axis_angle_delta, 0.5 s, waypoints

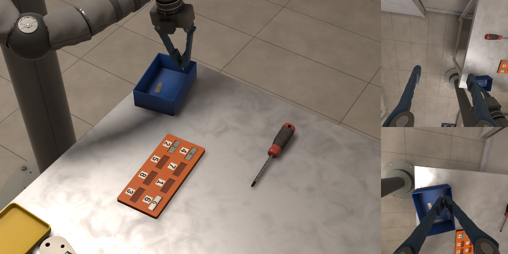R 437 222 877, 12 8 -99, 86 49 15, 2. L 540 501 1101, 0 0 -100, 21 -98 0, 124. Camera 1371 -518 1886, -53 44 -73, 65 76 -2

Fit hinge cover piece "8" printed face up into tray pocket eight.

right position: 9.3 -11.6 1.9; rotation: 0.04 -0.05 1.00 36.0; gripper: 0.0
left position: 0.0 0.0 0.0
